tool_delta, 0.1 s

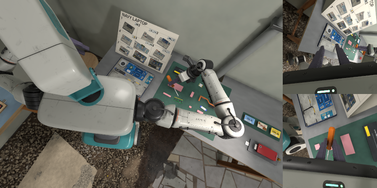R 223 812 359, -40 91 5, 79 32 53, 20. L -323 701 515, 68 73 5, 72 -68 13, 42. Base. Camera 940, 3 95 32, 100 -3 0

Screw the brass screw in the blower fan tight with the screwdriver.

R540467521505505485491 L491511515499498503500
